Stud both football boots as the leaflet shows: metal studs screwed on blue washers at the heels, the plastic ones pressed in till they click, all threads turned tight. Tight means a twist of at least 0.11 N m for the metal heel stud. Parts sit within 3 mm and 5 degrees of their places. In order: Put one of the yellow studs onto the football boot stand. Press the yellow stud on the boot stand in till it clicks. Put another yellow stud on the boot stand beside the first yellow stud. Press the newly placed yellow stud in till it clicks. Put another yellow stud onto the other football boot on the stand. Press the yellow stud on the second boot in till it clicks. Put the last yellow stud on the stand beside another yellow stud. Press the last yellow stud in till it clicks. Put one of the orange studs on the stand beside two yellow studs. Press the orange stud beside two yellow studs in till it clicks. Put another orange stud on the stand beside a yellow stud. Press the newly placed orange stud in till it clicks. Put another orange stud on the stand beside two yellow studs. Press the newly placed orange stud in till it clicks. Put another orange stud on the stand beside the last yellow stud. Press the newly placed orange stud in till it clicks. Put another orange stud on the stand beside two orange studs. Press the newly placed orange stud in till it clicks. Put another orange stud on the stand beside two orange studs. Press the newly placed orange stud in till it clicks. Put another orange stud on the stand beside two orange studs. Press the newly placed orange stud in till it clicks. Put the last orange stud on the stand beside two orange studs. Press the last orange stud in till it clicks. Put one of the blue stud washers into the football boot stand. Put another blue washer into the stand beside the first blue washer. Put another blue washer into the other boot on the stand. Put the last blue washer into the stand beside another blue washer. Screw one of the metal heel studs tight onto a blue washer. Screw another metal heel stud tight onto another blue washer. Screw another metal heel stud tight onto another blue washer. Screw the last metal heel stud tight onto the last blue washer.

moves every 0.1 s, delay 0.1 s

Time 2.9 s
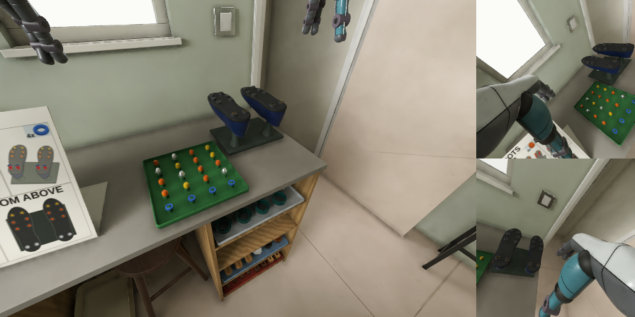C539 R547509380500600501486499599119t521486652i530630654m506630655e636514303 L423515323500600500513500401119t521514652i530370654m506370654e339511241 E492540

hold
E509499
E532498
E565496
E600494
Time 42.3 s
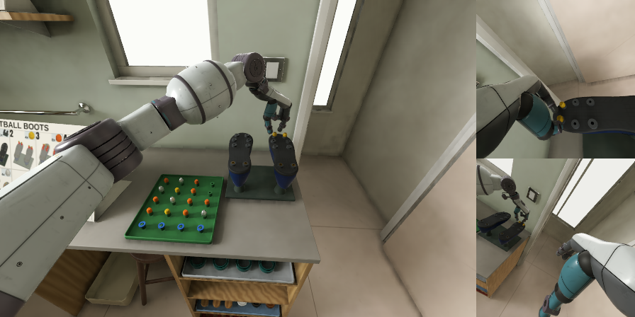C536 R612510303500600501504499600119t521486652i530630654m506630655e671537224 L536580414502600501410502457010t521464653i523421655m509447585e429554332 E503536

hold
Lm500500503
Lt500499500i500501500m500499503
Lt500496500i500504500
hold
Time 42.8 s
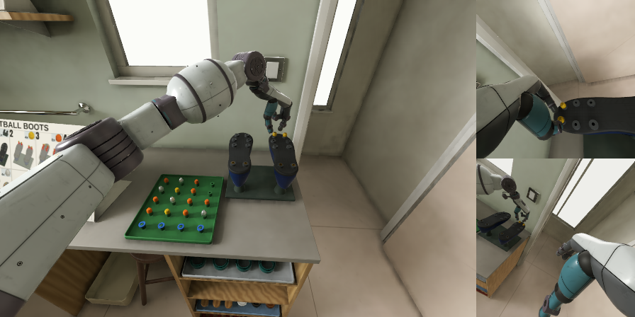C536 R612510303500600501504499600119t521486652i530630654m506630655e671537224 L536580414502600501410502457010t521464653i523420655m509446592e429553332 E503536

Lt500496500i500504500
Lt500497500i500504500
Lt500497500i500504500
Lt500497500i500504500
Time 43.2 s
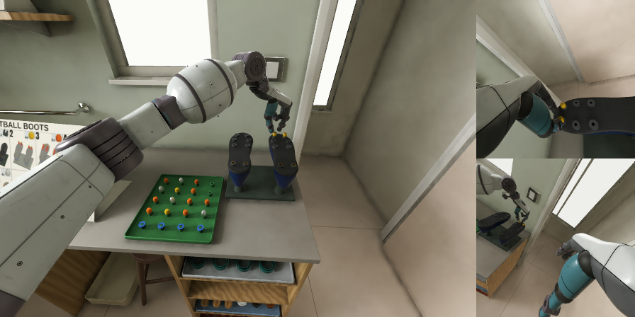C536 R612510303500600501504499600119t521486652i530630654m506630655e671537224 L536580414502600501410502457004t521459653i524425655m508445593e429553332 E503536

Lt500497500i501504500
Lt500496500i501505500
Li501505500
Lt500496500i500505500
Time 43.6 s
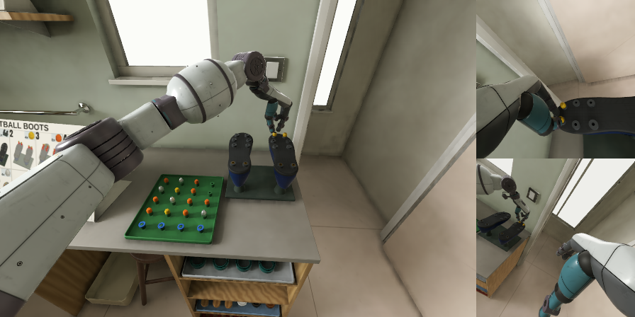C536 R612510303500600501504499600119t521486652i530630654m506630655e671537224 L536580414502600501410502457000t521456653i524430655m508445593e429553332 E503536

Lt500496500
Lt500496500i500502500
L500503500t500499500
L500506500t501493498i502509497m500500499
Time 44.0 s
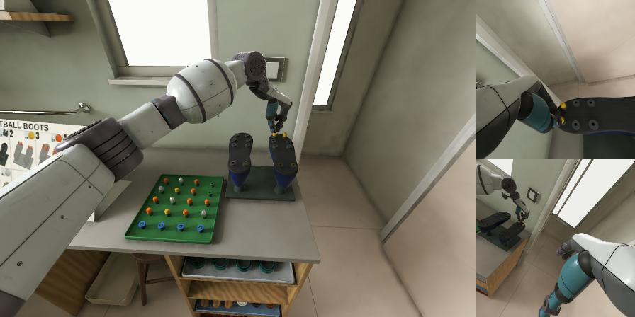C536 R612510303500600501504499600119t521486652i530630654m506630655e671537224 L536580414502600501410502457000t521452653i525434656m508445593e429553332 E503536

L500508500t500496499i501506499m500501496
L500510500t500494498i501508497
L500512500m500500496
L500514501t501496499i501503499m500500499
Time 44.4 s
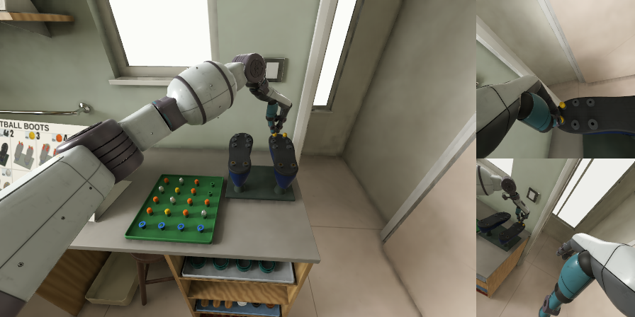C536 R612510303500600501504499600119t521486652i530630654m506630655e671537224 L537581414502600501410502457000t521451653i525435655m508446590e429554332 E503536

Lm500500501
hold
hold
L499506501t501495499i500503499m500500501
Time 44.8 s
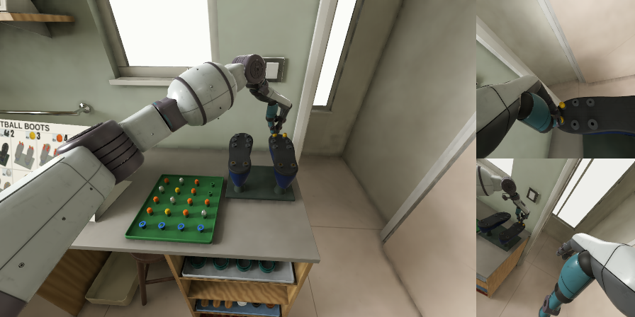C535 R612510303500600501504499600119t521486652i530630654m506630655e671537224 L537581414502600502410503457000t521452653i526436655m508446589e429555333 E503536

L499498501t501500499i499498500m500500502
L499491500t500509500i498489501m500500503
L497486499t500514500i498484501
L487483494t500512500i498484500
